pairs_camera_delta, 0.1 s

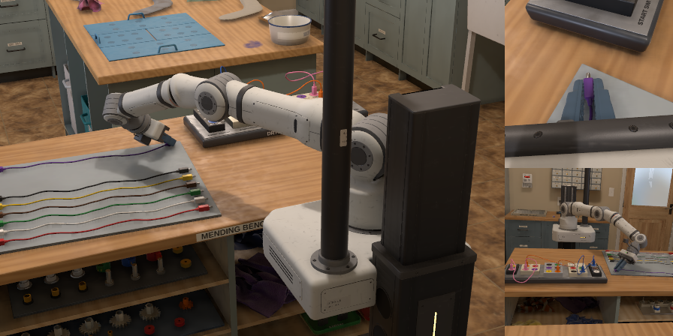R -237 -78 2249, 52 35 78, 74 27 -61, 11. Base. Camera 937, -2 -90 -44

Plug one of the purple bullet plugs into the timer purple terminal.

position x=+5 y=-24 z=-13 rotation rx=-1.5 ry=+1.5 rz=+2.3 grip=-11
